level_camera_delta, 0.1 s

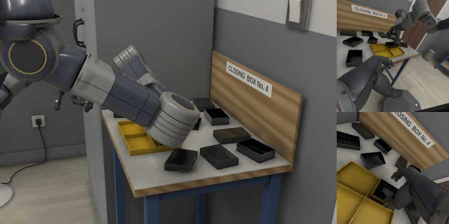R -2 453 1050, -2 100 3, 95 1 30, 70, tips 15 4 124, 24 89 125, 6 89 125, -10 42 57, -22 41 51. L -307 433 1144, 0 62 -78, -100 0 -1, 77, tips 15 -1 124, 24 -92 125, 6 -92 125, -10 -40 66, -21 -39 60. Base. Camera 514, 0 37 93, 100 -1 0

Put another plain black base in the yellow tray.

R537482489500495499509t500495500i500505500m500504500r500499505l501499503 L500500500500500500501t500501500i500500500m500500500r500500499l500500500 B500500500
